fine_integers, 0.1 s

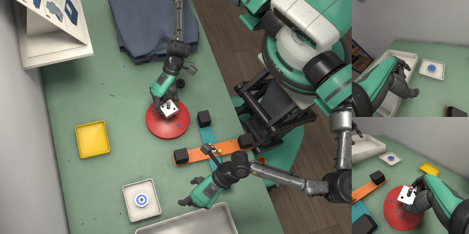R 516 -114 101, -2 42 -91, 100 4 0, 30, tips 15 15 124, 14 76 125, 7 44 71, -10 40 63, -21 39 57. L 635 190 153, 18 -38 -91, -90 -43 0, 40, tips 15 -9 125, 15 -85 126, 6 -43 74, -10 -40 66, -22 -39 60. Camera 879 400 1369, -26 -33 -91, -84 54 5
51581,-11368,10068,-19355,-20195,-4285,3047,1483,1463,12448,1445,7638,12521,661,4381,7143,-960,4010,6334,-2086,3882,5690,63542,19042,15312,24174,-15269,5399,3984,1507,-922,12456,1526,-8464,12571,618,-4349,7425,-986,-4035,6597,-2165,-3878,5978

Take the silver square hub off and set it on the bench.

51649,-11363,13473,-19353,-20214,-4330,1586,1593,3351,12148,1667,5841,12225,653,4382,6839,-960,4010,6031,-1993,3880,5480,63529,19046,15342,24182,-15300,5408,4000,1502,-933,12457,1522,-8459,12572,619,-4359,7445,-992,-4058,6545,-2148,-3878,5985
